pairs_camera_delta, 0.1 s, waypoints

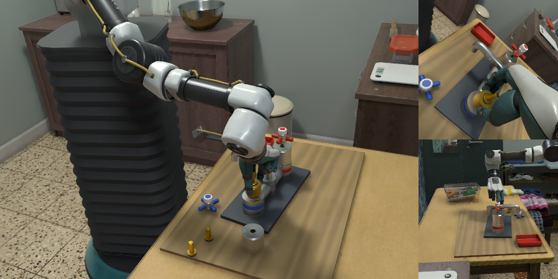R 103 103 980, 7 86 50, 35 -49 80, 30, tips 16 24 125, 24 69 126, 6 68 126, -10 42 56, -22 41 51. Base. Camera 682, -7 -86 -50

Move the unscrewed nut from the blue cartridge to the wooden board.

position x=+0 y=-1 z=-1 rotation rx=-0.2 ry=+0.1 rz=+0.3 grip=-14 thumb thumb_x=+0 thumb_y=+14 thumb_z=-3 index index_x=-2 index_y=-9 index_z=-2 middle middle_x=+0 middle_y=-6 middle_z=-2 ring ring_x=-1 ring_y=+1 ring_z=+0 little little_x=+1 little_y=-2 little_z=+1 | base forward=+0 left=+0 turn_left=+0.0
